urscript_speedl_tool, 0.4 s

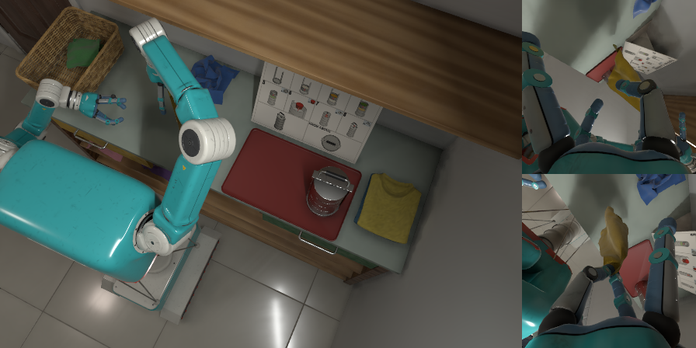R -259 948 605, 1 100 1, 98 -1 -18, 0, tips 0 1 122, 83 0 119, 0 7 128, -76 0 122. L -471 1147 637, 88 47 -6, 6 1 100, 30, tips 0 22 123, 96 0 108, 0 -22 123, -90 0 114. Base. Camera 1330, 0 94 34, 100 0 0

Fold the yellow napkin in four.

speedl(in_tool([-0.002, 0.002, 0.001, 0.00, 0.00, -0.59]), a=5) # right
rq_move(254) # right
set_thumb([0.000, 0.000, 0.000]) # right
set_index([0.000, 0.000, 0.000]) # right
set_middle([0.000, 0.000, 0.000]) # right
set_ring([0.000, 0.000, 0.000]) # right
speedl(in_tool([-0.010, 0.002, -0.001, 0.00, 0.00, 0.00]), a=5) # left
rq_move(194) # left
set_thumb([0.000, 0.000, 0.000]) # left
set_index([0.000, 0.000, 0.000]) # left
set_middle([0.000, 0.000, 0.000]) # left
set_ring([0.000, 0.000, 0.000]) # left
set_base([0.000, 0.000, 0.000])
